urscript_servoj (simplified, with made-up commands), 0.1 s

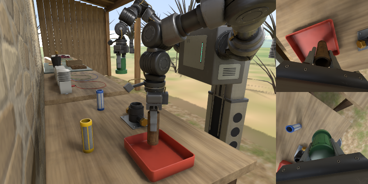R joints 134 22 -128 110 -59 32 -154, 497 -201 237, 0 0 -100, -55 -84 0, 54. L joints 118 47 -128 114 -67 10 134, 475 356 104, 0 0 -100, -32 -95 0, 40. Torso joints 714. Base. Camera 657 880 373, -23 -94 -27, -97 24 0
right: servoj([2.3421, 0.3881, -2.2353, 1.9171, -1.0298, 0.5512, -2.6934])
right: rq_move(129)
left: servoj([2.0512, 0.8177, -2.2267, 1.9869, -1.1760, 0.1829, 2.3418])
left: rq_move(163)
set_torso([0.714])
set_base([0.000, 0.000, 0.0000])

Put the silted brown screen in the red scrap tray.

right: servoj([2.3425, 0.3891, -2.2348, 1.9196, -1.0296, 0.5500, -2.6917])
right: rq_move(152)
left: servoj([1.9750, 0.8282, -2.1953, 1.9766, -1.1729, 0.1274, 2.3319])
left: rq_move(177)
set_base([0.000, 0.000, -0.0002])
